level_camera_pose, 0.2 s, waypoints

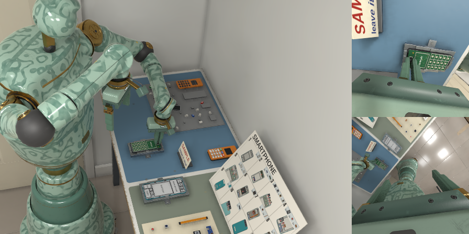R -105 955 998, -1 100 0, -31 0 -95, 110. L 25 1427 1339, -9 100 -2, -97 -9 -23, 6. Base. Camera 1465, 5 69 72, 100 -7 0
R474739500499600500469500405110 L506857585491600498403491477006 B500500500

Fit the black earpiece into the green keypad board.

R474739500500600500469500405110 L506857585495600499403495476006
